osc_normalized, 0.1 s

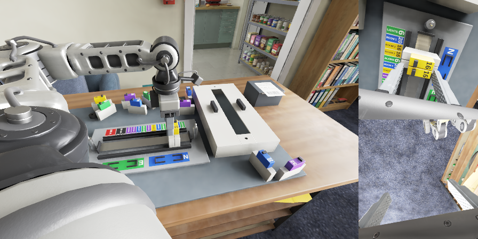R 298 -358 301, 0 0 -100, 0 100 0, 110. L 311 355 91, 0 1 -100, -53 -85 -1, 55. Base. Head 49 40. Camera 96 64 413, 51 58 -64, 75 -66 0

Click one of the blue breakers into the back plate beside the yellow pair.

[0.000, 0.000, 0.000, 0.000, 0.000, 0.000, -1.00, 0.009, 0.005, 0.093, 0.000, -0.001, 0.035, 0.00, 0.000, 0.000, 0.000, 0.000, 0.000]
